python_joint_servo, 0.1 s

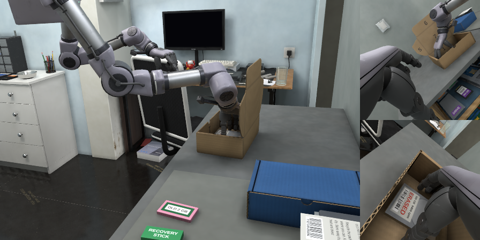R joints 21 -4 72 29 -71 -58, 552 -150 857, 1 2 -100, 58 81 2, 95, tips 15 -11 123, 25 97 126, 5 102 125, -15 97 122, -38 92 108. L joints -16 23 129 60 -59 -38, 404 190 1012, 27 -33 -90, -58 69 -43, 71, tips 15 12 123, 26 -105 125, 5 -44 75, -11 -40 66, -27 -38 59. Torso joints 666. Base. Camera 208 -1148 1297, 16 93 -34, 98 -19 -5
right.servo_j([0.359, -0.061, 1.259, 0.500, -1.233, -1.015])
right.gripper.move(0.095)
right.move_thumb(0.015, -0.011, 0.123)
right.move_index(0.025, 0.097, 0.126)
right.move_middle(0.005, 0.102, 0.125)
right.move_ring(-0.015, 0.097, 0.122)
right.move_little(-0.038, 0.092, 0.108)
left.servo_j([-0.271, 0.401, 2.255, 1.042, -1.029, -0.671])
left.gripper.move(0.071)
left.move_thumb(0.015, 0.012, 0.123)
left.move_index(0.026, -0.105, 0.125)
left.move_middle(0.005, -0.044, 0.075)
left.move_ring(-0.011, -0.040, 0.066)
left.move_little(-0.027, -0.038, 0.059)
torso.move(0.666)
base.move(0.000, 0.000, 0.000)

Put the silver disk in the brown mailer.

right.servo_j([0.349, -0.064, 1.364, 0.484, -1.316, -0.968])
right.gripper.move(0.079)
right.move_thumb(0.015, 0.004, 0.126)
right.move_index(0.025, 0.092, 0.127)
right.move_middle(0.005, 0.097, 0.126)
right.move_little(-0.038, 0.095, 0.106)
left.move_middle(0.005, -0.043, 0.074)
